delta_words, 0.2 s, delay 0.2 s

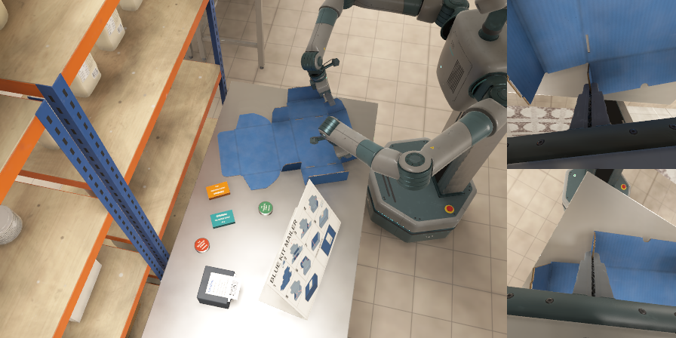R 270 1547 1262, 39 92 -6, 10 -11 -99, 2. L 310 1549 990, 37 92 15, -17 -10 98, 2. Base. Camera 1626, -4 86 51, 100 5 0

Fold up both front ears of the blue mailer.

R left 24 down 7 near 4 tipaway 3 tipright 18 close 2 L left 26 down 7 near 1 tipaway 3 tipright 18 close 2 B500500500
